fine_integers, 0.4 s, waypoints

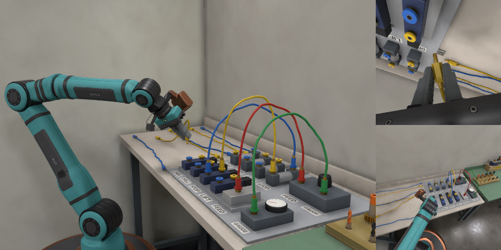R 414 -27 127, 61 21 -77, -70 60 -39, 15. Camera 443 -1340 453, -2 98 -21, 100 1 -2
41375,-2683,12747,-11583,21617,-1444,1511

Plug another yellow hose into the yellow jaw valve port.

44475,-6137,13502,-4985,20655,2548,9
